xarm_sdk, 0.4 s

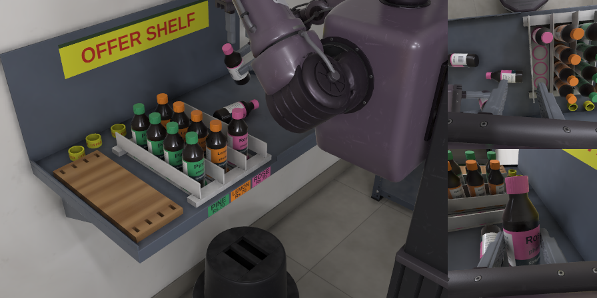R 601 -185 139, 34 83 -45, 94 -29 19, 48. L 473 -59 297, 0 1 -100, 18 98 1, 42. Base. Camera -313 784 743, 59 -58 -56, -71 -70 -2
right.set_servo_cartesian([600.8, -185.0, 139.0, 157.2, -61.0, 93.1])
right.set_gripper_position(372)
left.set_servo_cartesian([473.1, -59.5, 296.9, 179.7, -0.2, 169.6])
left.set_gripper_position(327)
base.move(0.0, 0.0, 0.0)

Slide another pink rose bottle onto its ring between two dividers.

right.set_servo_cartesian([517.5, -106.7, 169.0, 158.9, -79.8, 94.2])
right.set_gripper_position(324)
left.set_servo_cartesian([474.0, -60.6, 296.1, 179.8, 0.0, 169.5])
base.move(0.2, -0.1, 0.0)
